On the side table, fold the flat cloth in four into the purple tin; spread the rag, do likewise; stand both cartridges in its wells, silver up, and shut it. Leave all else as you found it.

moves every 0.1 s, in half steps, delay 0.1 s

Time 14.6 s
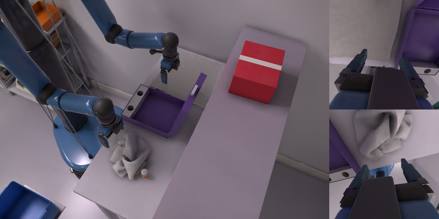C557 R439771392500600500449500414094e370736424 L500771479500600500449500414094e431734514

hold
B502505503
B508516510
B514530518
B518540523
B519544525
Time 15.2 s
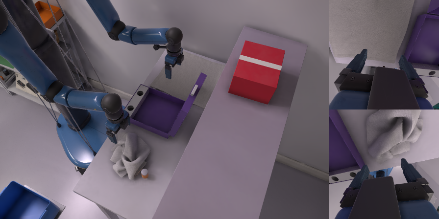C557 R449771399501600501453501412094e378736429 L507770489501600501453501412094e437734520

B517539523
R498498501 B512526516
B505511507
hold
hold
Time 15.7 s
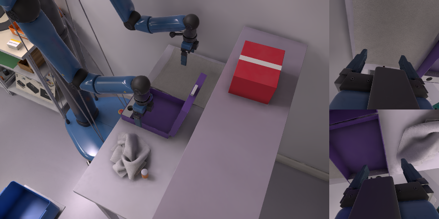C557 R471771417499600499458499409094e398736442 L523772510499600499458499409094e450733537

hold
hold
hold
hold
hold
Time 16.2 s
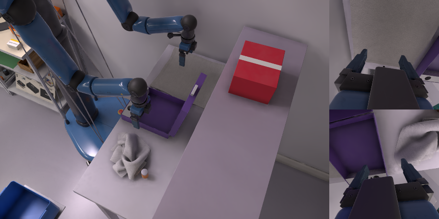C557 R469771416500600500458500409094e397736442 L522772509500600500458500409094e449734536

hold
hold
R515504519500518500460 L506504508500482500460 B500500500
R536510547500536500460 L517510520500464500460
R553512565500550500460 L527516529500450500460
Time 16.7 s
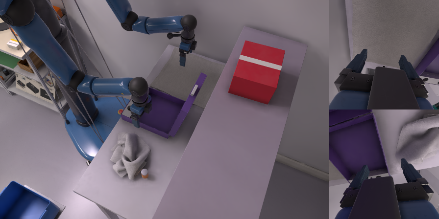C557 R471772418500600500449500414094e398736442 L522772509500600500467500406094e450733537

R560514575500562500500 L529518534500438500500
R562516578500566500500 L527516533500434500460
R561516576502568499461 L525514530499434498470
R561516576501568497500 L525514530499434498500
R562516578501568497500 L529514532500434500500
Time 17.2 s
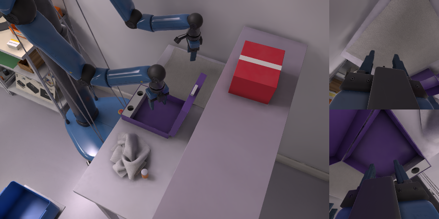C557 R488776439499600500410499457054e408732447 L530776518500600500525500403053e453732539

R563516580502568499500 L529516534500432500500
R563516580502568499500 L529516532500432500500
R565516579499568498500 L529518532500434500500
R560516575499564498500 L528514531502438499500
R549512562502554499500 L520510525502448499500
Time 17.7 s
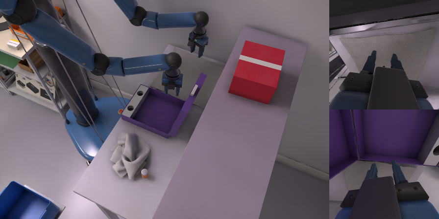C557 R505781461499600499402500519044e423724455 L538781527500600500577500437044e459730541

R535508545502540499500 L514508518499460498500
R519502524501522497500 L507504510499478498500
hold
hold
hold
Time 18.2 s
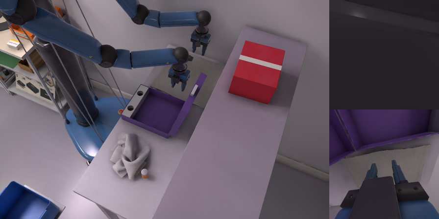C557 R511783469500600500410500543044e432716459 L540783531500600500591500458044e461728543

hold
hold
R501522502502500499500 L501520502
R504544503504500498500 L504542503
R505554502505500497500 L504556503
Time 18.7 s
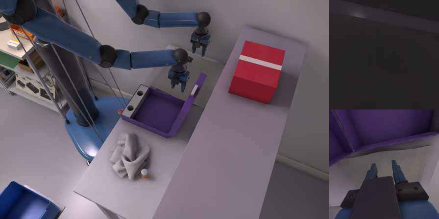C557 R511786469501600501410500543044e432716459 L540786531500600500590500457044e461728543

R506556503505500497500 L504558503
R504546503 L503546501
R501530502 L502530499
R500514500 L500514500
hold
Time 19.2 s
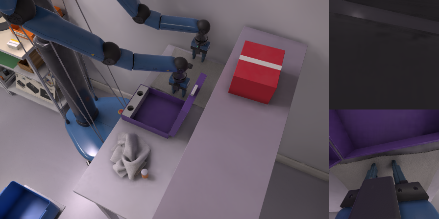C557 R512796470502600504410501543044e436712459 L541796531501600500590499457044e463727543

hold
hold
R497512499501500502490 L498510501501500502490
R497510499500500500490 L498510501501500502490
R497510499500500500490 L500510500500500500490
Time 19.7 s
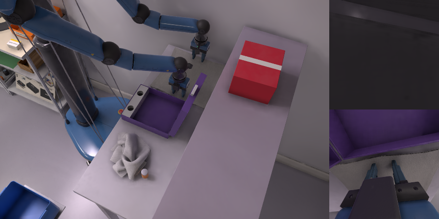C557 R512796469502600504410500543042e437712459 L541796531501600500590500457044e463727543

R498510501501498502490
R498510501501498502490 L498510501501500502490
R498510501500500500490 L498510501501500502490
L500510500500500500490
R497510499500500500490 L500510500498500501490
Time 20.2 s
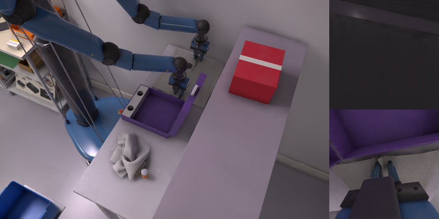C557 R512796470503600504409501542024e436712459 L541796531501600500590499457018e463727543

R499510498501500502490 L498510501499500503491
R499510498499500503493 L498510501501500502492
R499510498498500501493
R497510499500500500493
R497510499501500502494
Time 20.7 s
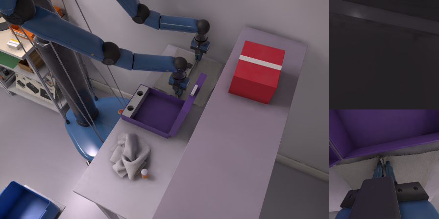C557 R512796470503600504409501543007e436712459 L541796531501600500590499457007e463727543

hold
hold
hold
R502482495494500494500 L502482499497500495500
R504450491489500488500 L505450497493500488500
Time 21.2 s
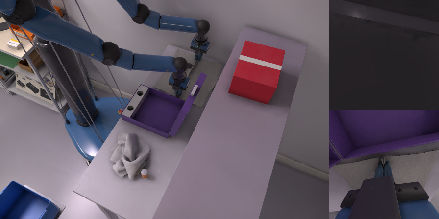C557 R512796470503600504410501543007e436712459 L541796531501600500590499457007e463727543

R508416489486500482500 L511414494491500480500
R509394486484500479500 L512394493490500476500
R515388481484500474500 L519388490489500474500
R521392480484500474500 L526392489489500474500
R518402483484500474500 L522402491488498473500
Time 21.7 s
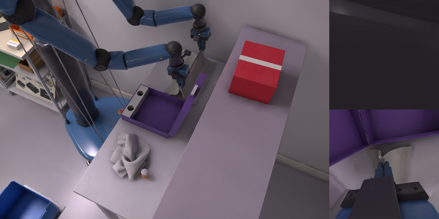C557 R516771466522597492412524541007e425722460 L545771529522597490588476458007e455732544

R503420494486500474500 L506422499488498473500
R462466513489502479500 L465466519491500478500
R422510532490502485500 L425508538493500483500
R405534539493500490500 L408534544492500486500
R407544538 L410546543492500486500
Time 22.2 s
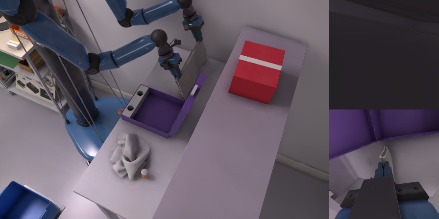C557 R508762470540590482418544538006e412730462 L537761532540590481581456462007e442737548

R415556536 L418558541496498488500
R424566531500502504500 L427566537498498492500
R433570527 L435570532502500499500
R441570525502500504500 L443570530505500509500
R448566521 L451566526507500512500
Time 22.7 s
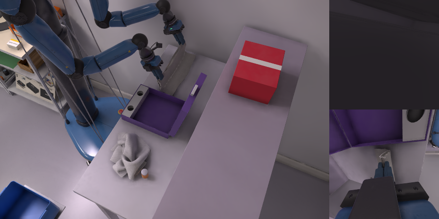C557 R487778479540590482418543538006e392738461 L516778542545587479579450463007e412741550

R455562517 L458562523507500512500
R465554512 L468554517506498508500
R477544508 L480544513
R488526502 L490526507
hold
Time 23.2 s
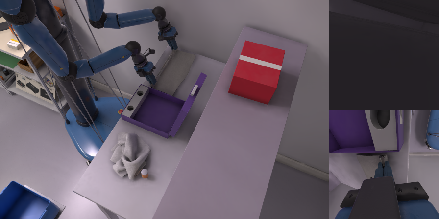C557 R478792483539590483418543538006e384740459 L507792546539590482582457462007e405741549

hold
L501500502500500500500
hold
hold
R498500496498500501524 L501500502502500499540
L501500502502500499540
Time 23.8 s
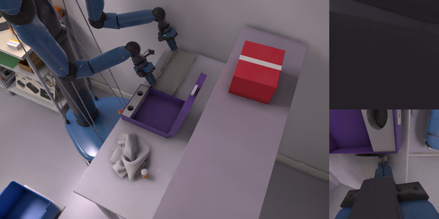C557 R478792483539590483418543538006e383740458 L507792546539590482582457462007e405741549

L501500502500500500540
L502500504500500500540
L501500502501500502534
hold
hold
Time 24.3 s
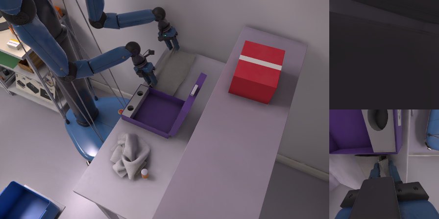C557 R478793483539591483418543538030e383740458 L507792546538591482582458462043e405741549

hold
R498496501 L500494500
R491474505 L493474504
R484448504 L485450506502502499500
R476430490497492504500 L481440494505514497500
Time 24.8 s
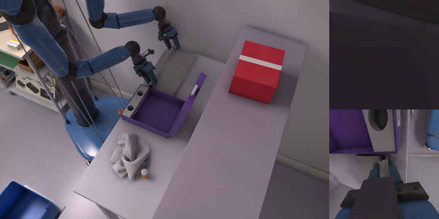C557 R477790483539590483418543538030e383740458 L507790547538591482582458462048e405741549

R475426470492480506500 L482444478512530496500
R479438439488464511500 L490468460520546494500
R483452412485452515500 L500494445523558492500
R485460399482446517500 L504506439523562492500
R483464396482446517500 L505508441525562491500
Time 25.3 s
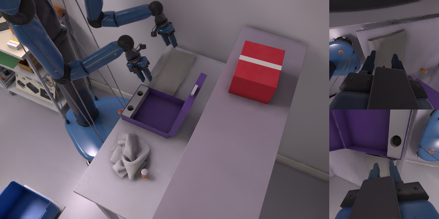C557 R471773471536592485408538512030e378741455 L503779539537591482562462432048e403741550

R477470397485450515500 L503508442525562491500
R469478399488454516500 L503508442523562492500
R460488399490460515500 L503508442523562492500
R453496398491464514500 L503506442525562491500
R447502401493468513500 L502506440526562493500
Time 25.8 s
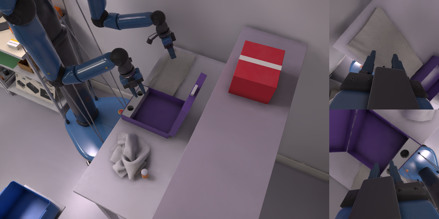C557 R464766444529595489409524466030e373741452 L505782523533593483509479403048e408741551

R447506404495470512500 L504506444524560494500
R446508402496472514500 L502506453518550495500
R444508403496472514500 L503504467513536495500
R443510406496472514500 L502502483507518496500
R442518408496472514500
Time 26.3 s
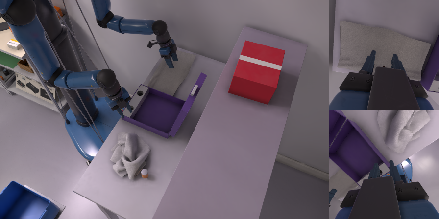C557 R449767417521597493421513440030e370741452 L505784509531594486460500408048e415741550

R441532414497474515500
R443544422498478517500
R452546439499484514500
R464538458499490512500
R480522479
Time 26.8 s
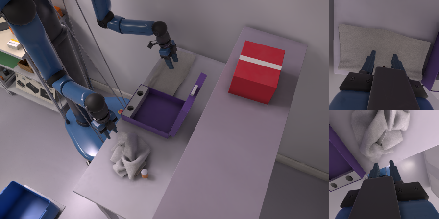C557 R434776395510599495436503423030e372741450 L506784509532594486458501409048e415741550

R494508494499498503500
hold
R500498500498500501500
hold
R500500500
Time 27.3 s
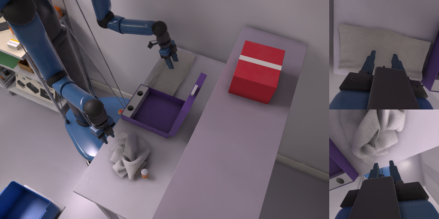C557 R432779393507600495438500422030e372741449 L506784509532594486458500409048e415741550

L499502498
L498516496
L495532496
L495542496
L497544495
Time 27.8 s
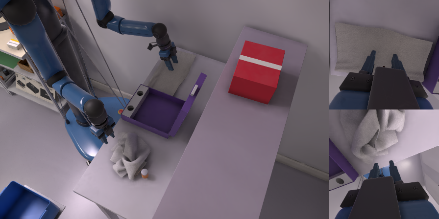C557 R432779393507600495437500422030e372741449 L505787508531594486458500409048e415741550

L498536496
L500526500
hold
L498506501
hold
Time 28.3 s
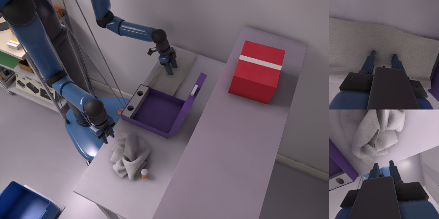C557 R432779393507600495437500422030e372741449 L505795507532594486458500409048e414741550

hold
L498508501501502502490
L498510501501502502490
L498510501501500502490
L499510503501500502490
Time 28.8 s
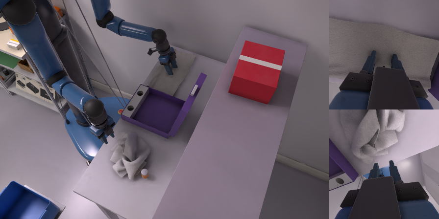C557 R432779393507600495437500422030e372741449 L505795507532594486458500409039e414741550

L499510503501500502490
L499510503500500500490
hold
L498510501501500502490
L498510501501500502490
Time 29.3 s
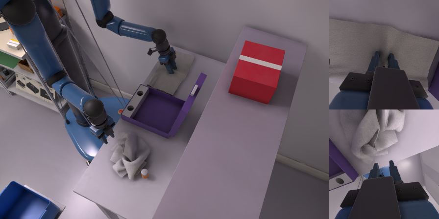C557 R432779393507600495437500422030e372741449 L505795507532594485458500409028e414741550

L499510503501500502490
L499510503501500502490
L498510501501500502490
L498510501501500502493
L498510501501500502493
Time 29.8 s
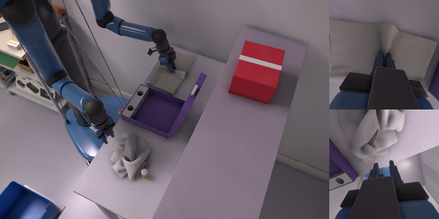C557 R432779393507600495437500422030e372741449 L505795507532594486458501409013e414741550

L499510503500500500494
L499510503500500500494
L498510501501500502494
hold
hold
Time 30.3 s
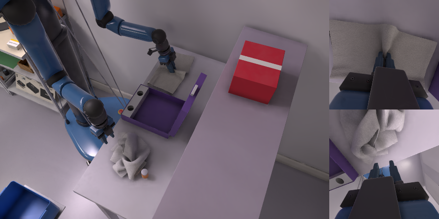C557 R432779393507600495437500422030e372741449 L505795507532594486458501409011e414741550

L501484502498500501500
L502454499
L507424496499500498500
L511404492498500496500
L516396483498500496500
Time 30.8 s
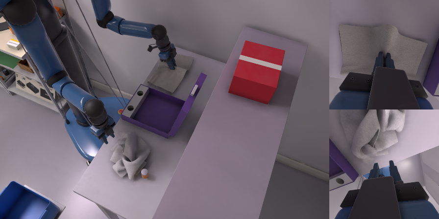C557 R432779393507600495437500422030e372741449 L505786507532593485458500409010e415741550

L519400472
L526408459
L528420447
L509454427
L485486413
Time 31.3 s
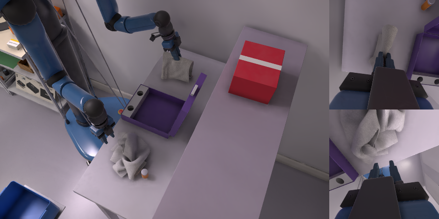C557 R432779393507600495437500422030e372741449 L511760498534593485458500409010e428740542

L467512409
L458524409
L457532410
L458532412
L460532412
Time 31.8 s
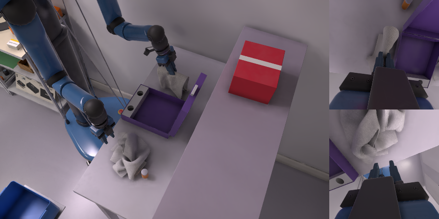C557 R432779393507600495437500422030e372741449 L503763473534593485458501409010e431738534

L461530414
L460528417
L461528419
L461526419
R500504500 L460526421
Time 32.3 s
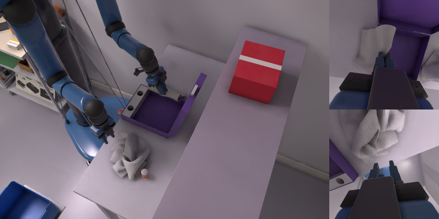C557 R432779393507600495437500422030e372741449 L493771450534593485458501409010e431736524

R504526500504500503500 L463528422
R509552500506500506500 L466530427
R511568499506500508500 L470536435
R511570499506500508500 L474540443
R506556499 L480544458
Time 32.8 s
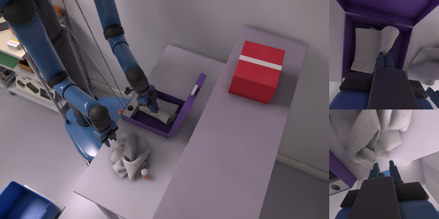C557 R433789393503600498437500422030e374741448 L483780429534593485458501409008e431731511

R503538501501500502500 L486548474
R501518502 L492546486
L496538493
L498524496
L500512500
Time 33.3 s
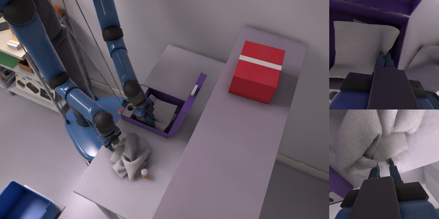C557 R435797392501600499437500422030e376741447 L480792422534593484458500409008e432728505

hold
hold
R498510501501500502490 L499508503500500500518
R498510501501500502490
R498510501501500502490 L500508500
hold
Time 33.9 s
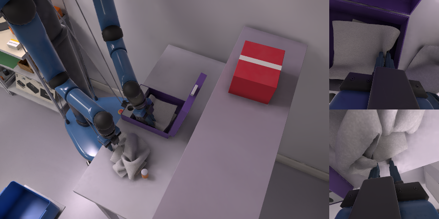C557 R435797392501600499437500422030e375741447 L479792422535592484458500409008e431728506

R498510501502500504490
R498512501502500504490 L501504502
R498512501501500502490
R498512501501500502492
R498512501501500502494
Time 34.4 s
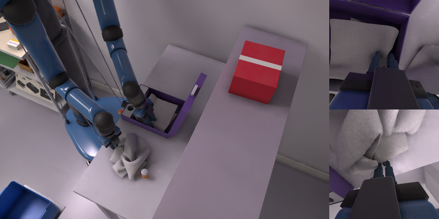C557 R435797392501600499437500422011e376741447 L479792422535592484458500409026e432728505

hold
hold
R496510500516500496500 L499478503
R496506500532500488500 L495450503501502502500
R498502501544500481490 L482428496500504504500
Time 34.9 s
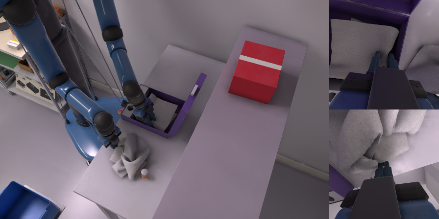C557 R435797392503600503438505422006e376741446 L479790422535592484458500409026e431728506

R498498501550500478500 L465422489499508507500
R498496501543500479500 L438438476499518514500
R498494501532500483500 L413462465500528521500
R498496501518500491500 L401482458501532524500
R498498501507500496500 L401502458505532522500
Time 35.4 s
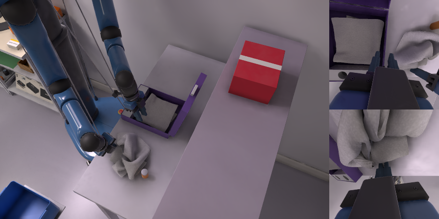C557 R435795392520590539442543431004e379740437 L466774418522595479447494416026e429729506

L408530463515528515500
L420548465523524508500
L440550473522518504500
L461540482516512500500
L480520492
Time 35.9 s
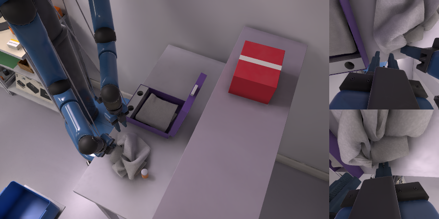C557 R434795392522588542443546432004e380739436 L443782408506599490429498430026e425720492

L495504498503502501500
L501500502
hold
hold
hold
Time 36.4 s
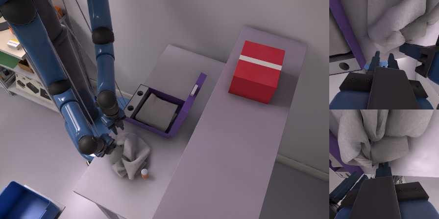C557 R434795393522588542443546432004e380739436 L441785407506600494427501432026e425717489

L500518500
L499536503
L500548504501502502500
L502550504
L501540502501502502500
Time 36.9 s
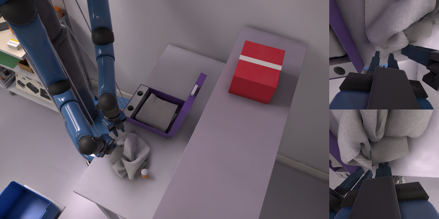C557 R434795392522588542443546432004e380739436 L441792407505600495426500432026e425716487

L500526500
L500512500
hold
L498512505
hold
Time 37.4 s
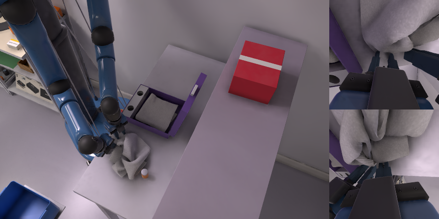C557 R434795393522588542443546432004e380739436 L441797407505600494426500433026e426713485

L498512505503500501490
L498510505503500501490
L498510505500500500490
L500510504500500500490
R502500499 L500508504503500501492
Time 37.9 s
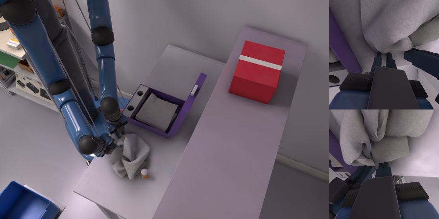C557 R434795393522588542443546432004e380739436 L441797407505600494426500433016e426714485

L500508504503500501493
hold
hold
hold
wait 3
R502486495497496495500 L506492506498504501500
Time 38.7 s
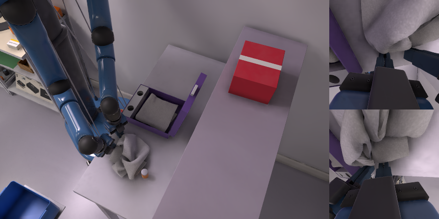C557 R434795393522588542443546432004e380739436 L441797407505600494426500433007e426713485

R505470488491490487500 L511474508491508500500
R506458486486488482500 L515456508487510500495
R506450486484488479500 L515444508487510500500
R508446485485486476500 L518438509487512500500
R508444480485486476500 L520436508486512499500
